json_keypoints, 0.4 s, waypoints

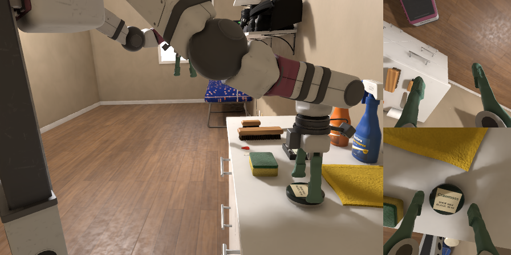R 366 -451 39, 0 1 -100, -71 -71 0, 93. L 562 212 228, 0 0 -100, 0 100 0, 100. Camera -143 -698 329, 60 75 -29, 77 -63 -4
{"right": {"points": [366.2, -451.6, 158.8, 405.5, -410.8, 38.9, 325.8, -491.0, 38.8]}, "left": {"points": [562.2, 211.7, 347.7, 562.3, 271.8, 227.8, 562.3, 151.8, 227.7]}}

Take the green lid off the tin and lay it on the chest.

{"right": {"points": [366.4, -451.6, 145.8, 406.0, -411.2, 25.8, 326.3, -491.3, 25.7]}, "left": {"points": [562.1, 211.7, 347.7, 562.1, 271.8, 227.8, 562.1, 151.8, 227.7]}}
